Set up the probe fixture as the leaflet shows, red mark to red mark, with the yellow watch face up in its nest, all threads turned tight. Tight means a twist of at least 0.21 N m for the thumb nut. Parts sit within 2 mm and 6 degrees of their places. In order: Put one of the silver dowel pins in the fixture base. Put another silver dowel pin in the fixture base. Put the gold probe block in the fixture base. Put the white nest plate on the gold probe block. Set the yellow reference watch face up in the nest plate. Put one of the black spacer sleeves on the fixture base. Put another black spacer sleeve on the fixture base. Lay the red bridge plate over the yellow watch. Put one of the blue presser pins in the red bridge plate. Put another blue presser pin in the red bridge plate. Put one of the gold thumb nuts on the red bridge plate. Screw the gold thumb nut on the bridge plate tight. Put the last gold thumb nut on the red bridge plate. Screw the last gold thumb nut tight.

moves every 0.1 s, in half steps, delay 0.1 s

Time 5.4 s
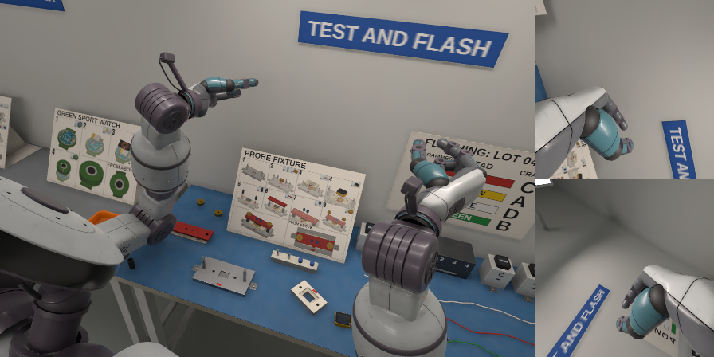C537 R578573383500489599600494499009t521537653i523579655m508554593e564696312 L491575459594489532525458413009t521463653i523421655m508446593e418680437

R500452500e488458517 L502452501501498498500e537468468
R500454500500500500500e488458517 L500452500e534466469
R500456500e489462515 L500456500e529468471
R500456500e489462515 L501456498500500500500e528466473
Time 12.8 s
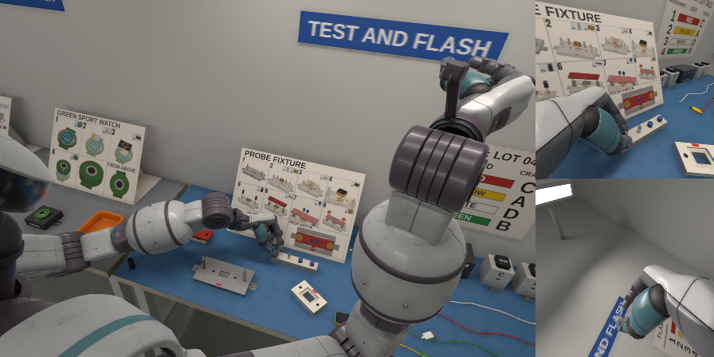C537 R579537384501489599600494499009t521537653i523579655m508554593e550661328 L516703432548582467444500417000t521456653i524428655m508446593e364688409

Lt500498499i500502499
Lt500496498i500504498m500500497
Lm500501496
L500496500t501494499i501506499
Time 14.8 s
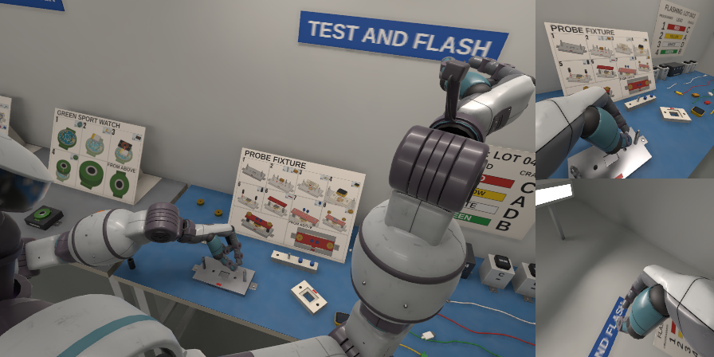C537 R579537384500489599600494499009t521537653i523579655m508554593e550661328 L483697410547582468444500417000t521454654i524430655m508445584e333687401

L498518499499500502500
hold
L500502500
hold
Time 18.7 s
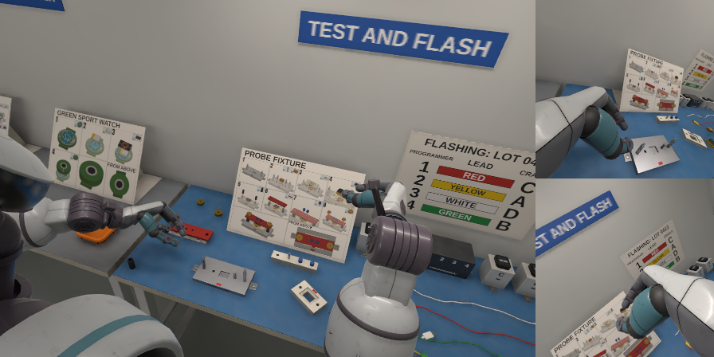C537 R556618403456545578587500549009t521537653i523579655m508554593e530694294 L439683424572563472465500406007t521462654i523422655m509446592e278655384

R476600529482480487500
R474600528483482488500
R472598527484482486500
R470600526484482486500
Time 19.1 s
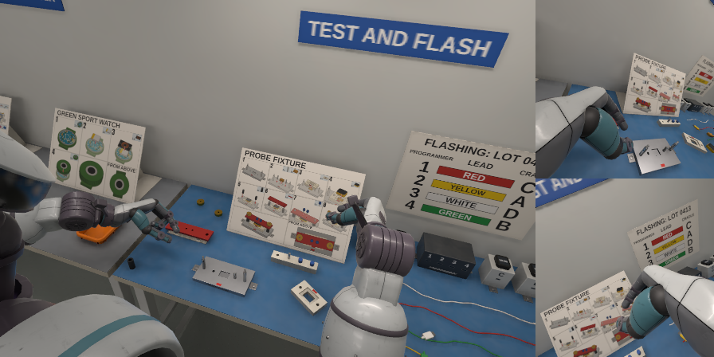C537 R549642409450560562578499563009t521537653i523579655m508554593e528697287 L434682426575561473467500406008t521462654i523422655m509446593e274650382

R470596526485480484500
R470598526485480484500e490508489
R472598527487482485500
R471598529487482485500
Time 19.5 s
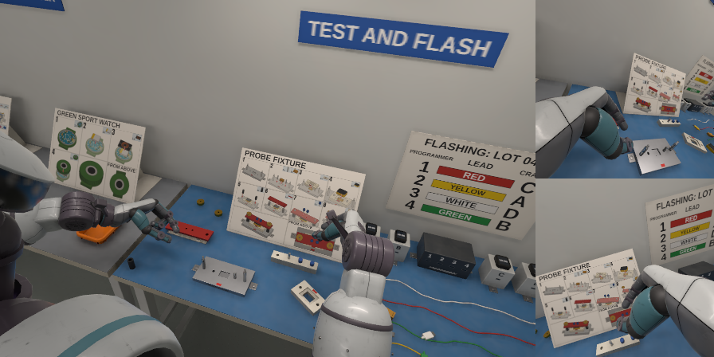C537 R544661414449571549569499572009t521537653i523579655m508554593e527698283 L434682426575561473467500406008t521462654i523422655m509446593e274650382

R472594527487482485500
R477574520490486489500
R485552513493490492500
R491526505496494494500
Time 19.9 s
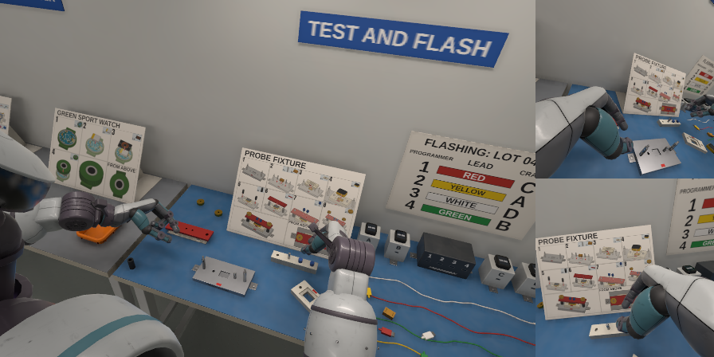C537 R538681419451580536559500581009t521537653i523579655m508554593e526699283 L434682426575561473467500406008t521462654i523422655m509446593e274650382

R497510501
hold
hold
hold
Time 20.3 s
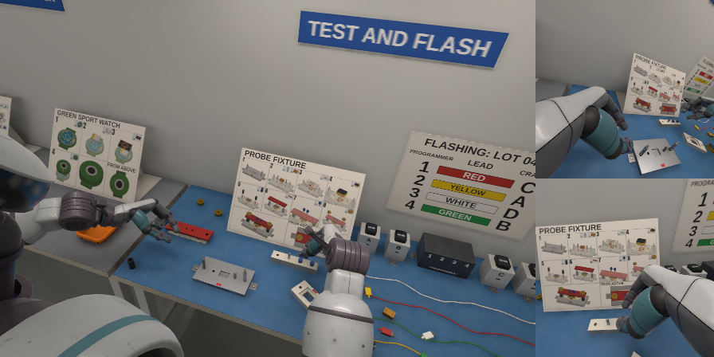C537 R537686420453582532556500583009t521537653i523579655m508554593e526699282 L434682426575561473467500406008t521462654i523422655m509446593e274650382

R490516508
R481532518501500503500
R470546526501498503500
R467550529
R467552524
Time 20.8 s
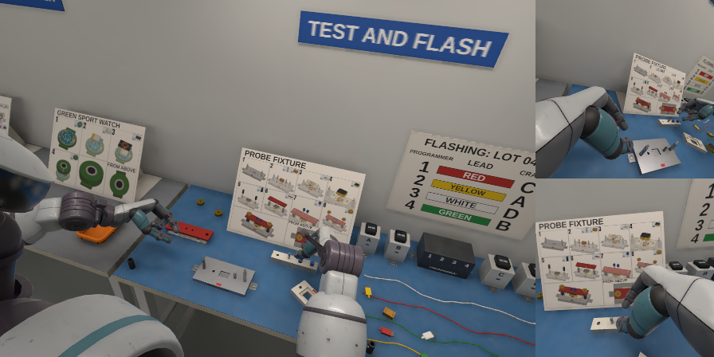C537 R534691422452581532556500583009t521537653i523579655m508554593e523701284 L434682426575561473467500406008t521462654i523422655m509446593e274650382

R471546520
R481532513
R486522507
R494512504
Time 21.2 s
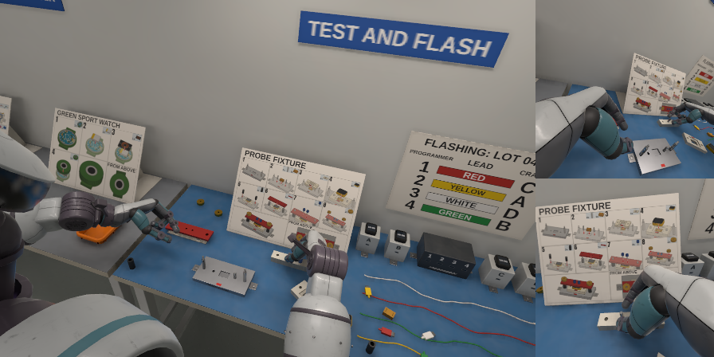C537 R528701427451581532555500583009t521537653i523579655m508554593e517704285 L434682426575561473467500406008t521462654i523422655m509446593e274650382

R497506503
hold
hold
hold
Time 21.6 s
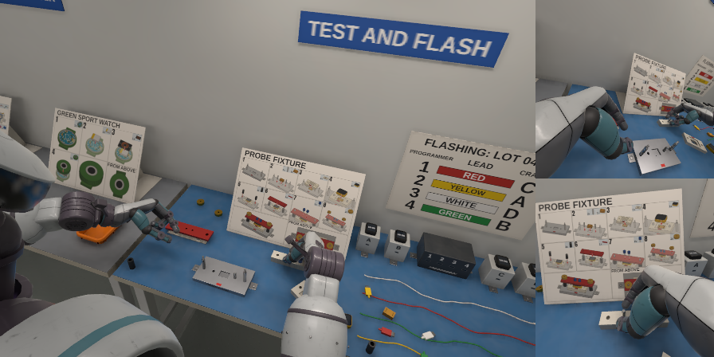C537 R526703428452581532555500583009t521537653i523579655m508554593e516704285 L434682426575561473467500406008t521462654i523422655m509446593e274650382

hold
hold
R501502498
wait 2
R502498501
hold
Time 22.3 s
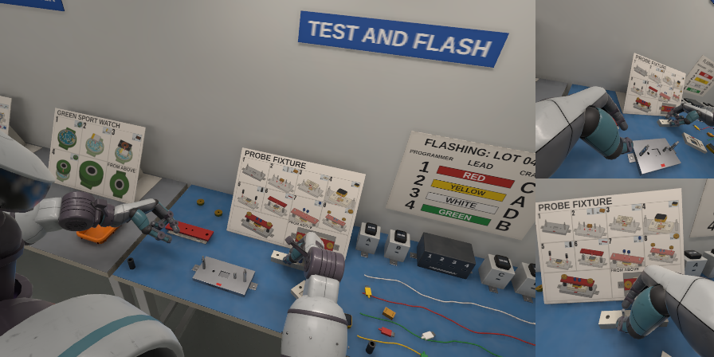C537 R526703428452581532555500583009t521537653i523579655m508554593e516704284 L434682426575561473467500406008t521462654i523422655m509446593e274650382

hold
Rt500503500i500499500
Rt500506500i500496500
hold
Rt500505500i500496500
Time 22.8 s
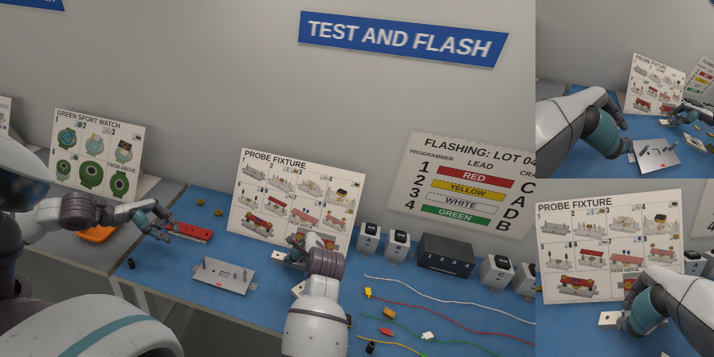C537 R526703428452581532555500583006t521540653i523578655m508554593e516704285 L434682426575561473467500406008t521462654i523422655m509446593e274650382

Rt500505500i500495500
Rt500505500i501496500
Rt500505500i501495500
Rt500501500i500498500
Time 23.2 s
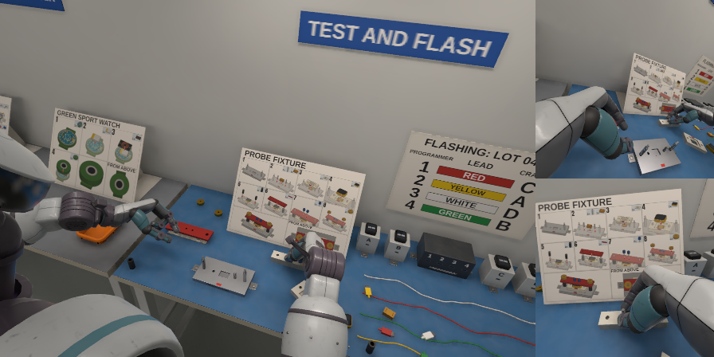C537 R526703428452581532555500583000t521546654i524572655m508554593e516704285 L434682426575561473467500406008t521462654i523422655m509446593e274650382

Rt500504499i500496499m500500499
Rt500505498i500495498m500499496
R500500500t501507498i501494498
R500492500m500500496
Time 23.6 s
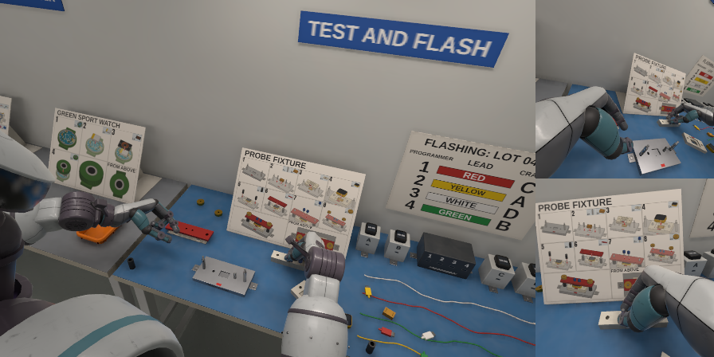C537 R526703428452581532555500583000t521546654i524571655m508554592e516704285 L434682426575561473467500406008t521462654i523422655m509446593e274650382

R500482500m500500496
R500468500m500500496
R492462498500498500500
R462470491500494500500m500501497
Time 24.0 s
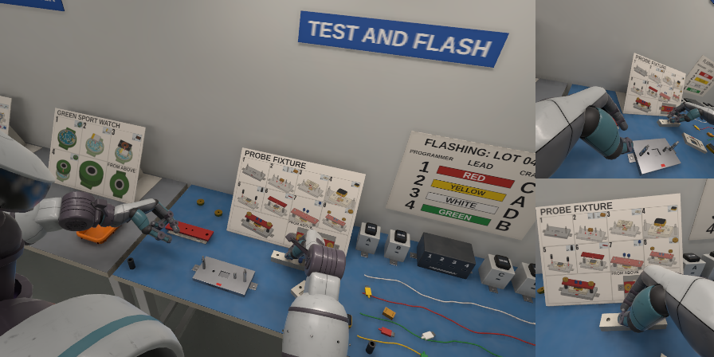C537 R526701428452581532555500583000t521547653i524571655m508554587e517704285 L434682426575561473467500406008t521462654i523422655m509446593e274650382

R426486484500490500500
R402498479500488500500
R391500479500486500500
R389502478499486502500
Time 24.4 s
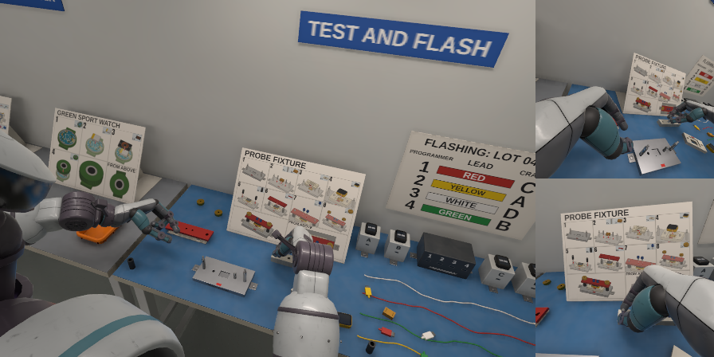C537 R513696425450582529550500586000t521547653i524571655m509555583e515705284 L434682426575561473467500406008t521462654i523422655m509446593e274650382

R390504476499486502500e459518492
R390506476497486501500
R390504476498486499500
R389504478500486500500
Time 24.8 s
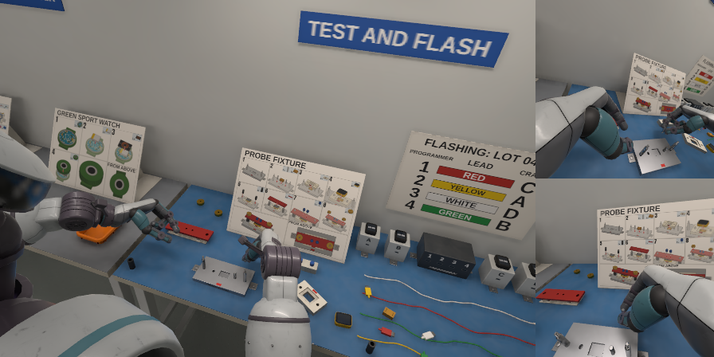C537 R490696420448582524542500591000t521547653i524571655m509555583e507709282 L434682426575561473467500406008t521462654i523422655m509446593e274650382

R397508479500486500500
R428518485499490502500
R460526491499494502500
R486520498
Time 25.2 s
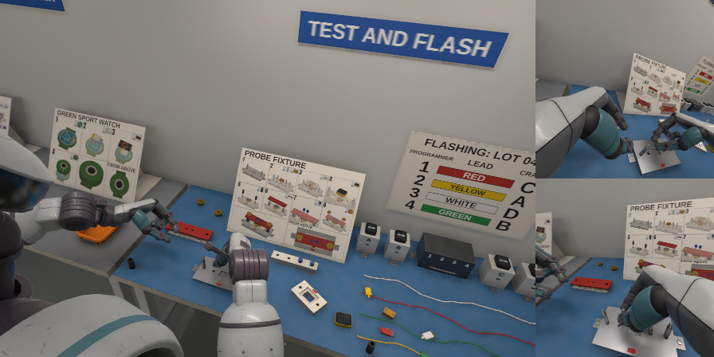C537 R471697416446582520534500594000t521547653i524571655m509555583e500712281 L434682426575561473467500406008t521462654i523422655m509446593e274650382

R496510500
hold
hold
hold
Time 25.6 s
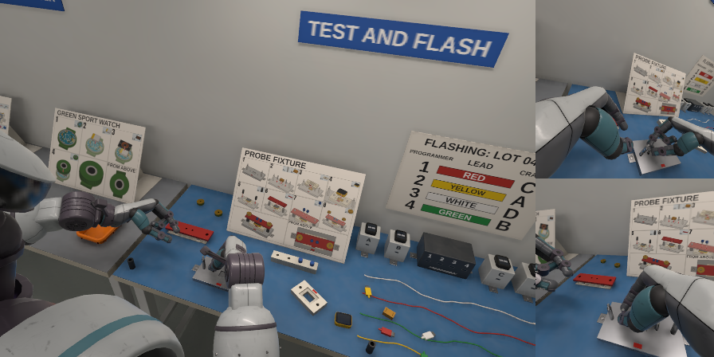C537 R467701415445582519533500594000t521547653i524571655m509555583e498712279 L434682426575561473467500406008t521462654i523422655m509446593e274650382

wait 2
R501500498
R500502496
R500504496502500501500
R501506498
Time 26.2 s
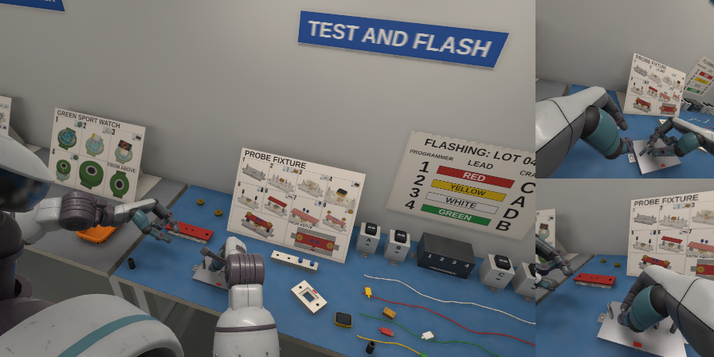C537 R468701415445582519533500594000t521547653i524571655m509555583e498712279 L434682426575561473467500406008t521462654i523422655m509446593e274650382

R500506500
R499504502
R500504500
R500504500
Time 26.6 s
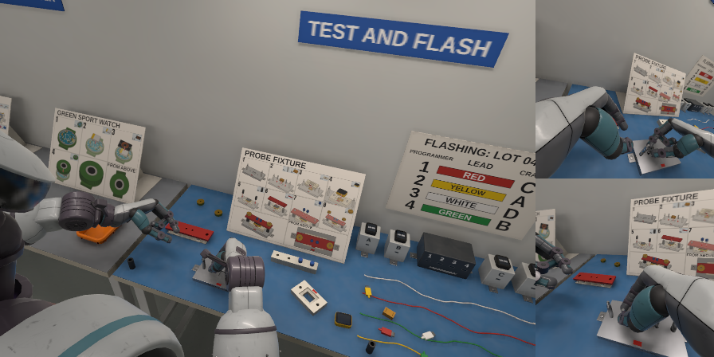C537 R467702415445581519533500594000t521547653i524571655m509555583e498712278 L434682426575561473467500406008t521462654i523422655m509446593e274650382

R500504500
hold
hold
hold
hold
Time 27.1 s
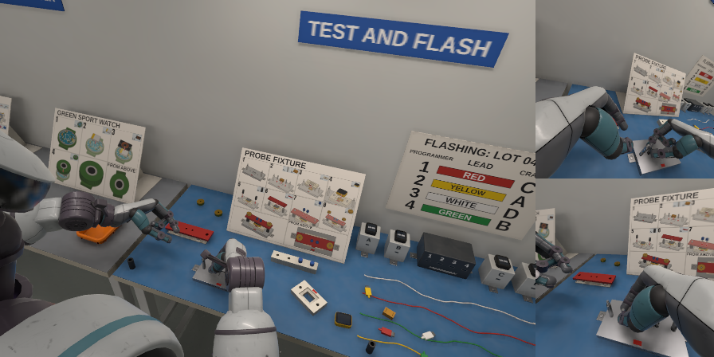C537 R467703415445581519533500594000t521547653i524571655m509555583e498712277 L434682426575561473467500406008t521462654i523422655m509446593e274650382

R500506500t501503499i501497499
R500510500t501500500i500499500
R500510500t500499500i500501500
hold
Rt500499500i500501500
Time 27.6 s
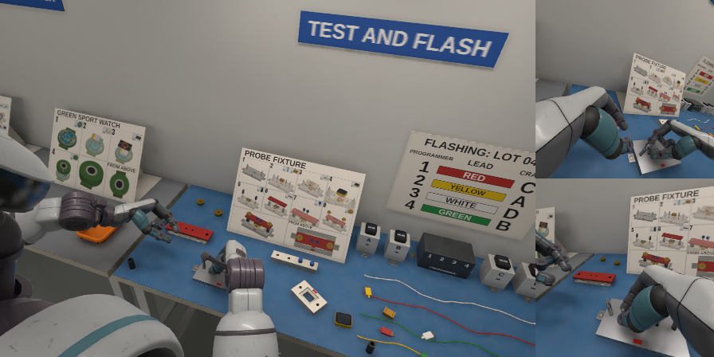C537 R467704415445581519533500594000t522546654i524571655m509555583e498712277 L434682426575561473467500406008t521462654i523422655m509446593e274650382

R503496499t500499500i500502500
R511478496t500495500i499505500m500500501
R523458493t500491500i499508500m500500503
R550452488498502499500t500489500i498510500
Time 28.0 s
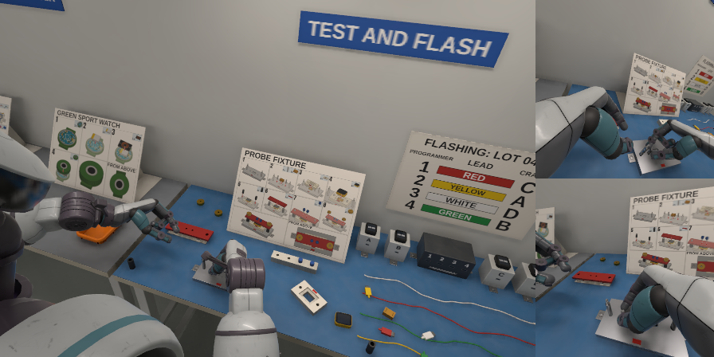C537 R468703414445581519533500594000t521544654i524574655m509555583e498712277 L434682426575561473467500406008t521462654i523422655m509446593e274650382

R576454482499506497500t500490500i499509500m500500503
R594458477499508497500i499505500m500500503
R599462475499508497500
R603468477499508497500m500500503
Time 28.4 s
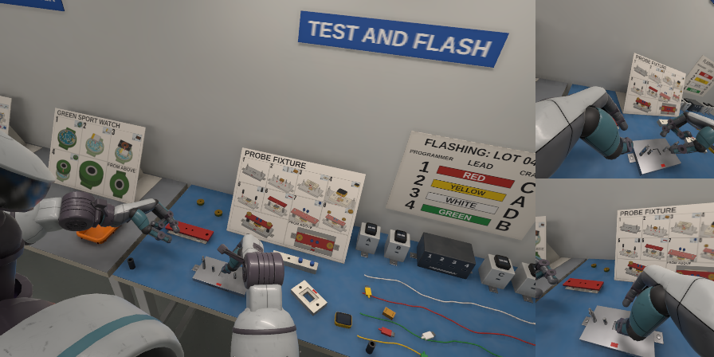C537 R480694412447582521536500593016t521533654i523584655m509555587e507709276 L434682426575561473467500406008t521462654i523422655m509446593e274650382

R605472478499508497500m500500503e549476480
R606480476497508497500e544476476
R605488473497508497500m500500502e541474473
R607494474499508497500m500500502e539474467
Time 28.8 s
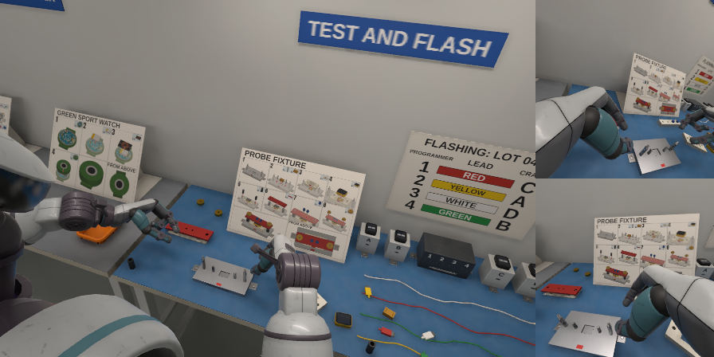C537 R504687406450583523542500591018t521531654i523585655m509555591e518704271 L434682426575561473467500406008t521462654i523422655m509446593e274650382

R607498474499508497500e537476468 L500500500
R607500474499508497500e535476472
R606500476497508497500e532474473
R606502476497508497500e531474477
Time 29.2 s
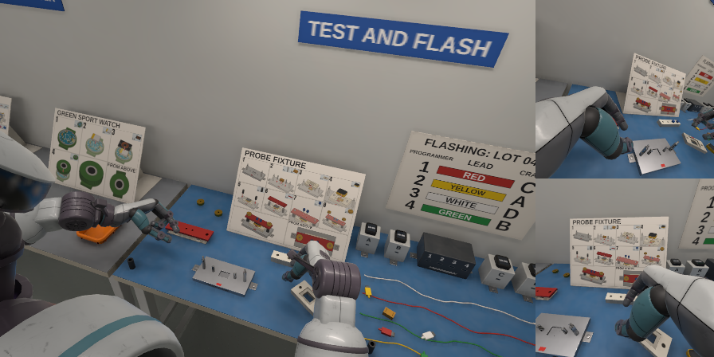C537 R527687400453584525547500588018t521531654i523585655m509555592e525698265 L434682426575561473467500406008t521462654i523422655m509446593e274650382

R608500475499508497500e528476478
R607504472499508497500
R607502474497508497500
R606504476497510497500
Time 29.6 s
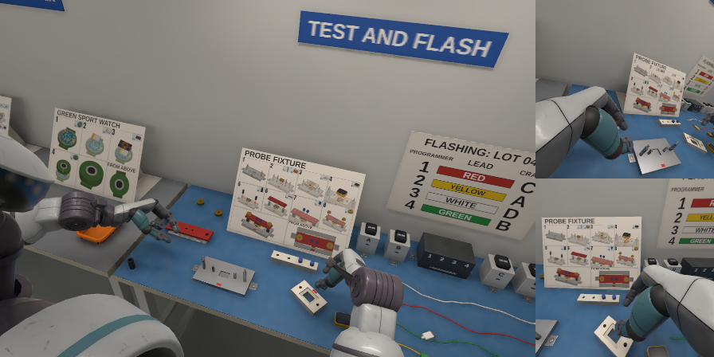C537 R549687395455585527551500586018t521531654i523585655m509555593e531693260 L434682426575561473467500406008t521462654i523422655m509446593e274650382

R606508476499510497500
R606512476499508497500
R607514474497508497500e520482496
R606514476497508497500
